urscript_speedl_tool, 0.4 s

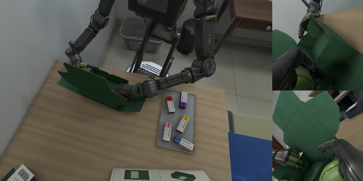R -237 722 473, 93 10 -35, -33 -19 -92, 96, tips 15 -12 123, 24 105 124, 8 106 125, -10 40 66, -21 39 60. L -72 750 338, -32 92 -23, 85 17 -50, 0, tips 13 -37 123, 24 -49 125, 6 -49 124, -10 -43 56, -22 -41 51. Base. Camera 798, 2 89 46, 100 -2 0

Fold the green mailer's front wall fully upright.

speedl(in_tool([-0.012, -0.004, 0.001, 0.00, 0.00, 0.00]), a=5) # right
rq_move(0) # right
set_thumb([0.000, 0.000, 0.000]) # right
set_index([0.000, 0.000, 0.000]) # right
set_middle([-0.002, 0.000, 0.001]) # right
set_ring([0.000, 0.000, 0.000]) # right
set_little([0.000, 0.000, 0.000]) # right
speedl(in_tool([0.001, 0.000, -0.001, 0.00, 0.00, 0.00]), a=5) # left
rq_move(255) # left
set_thumb([0.000, 0.000, 0.000]) # left
set_index([0.000, 0.000, 0.000]) # left
set_middle([0.000, 0.000, 0.000]) # left
set_ring([0.000, 0.000, 0.000]) # left
set_little([0.000, 0.000, 0.000]) # left
set_base([0.000, 0.000, 0.000])
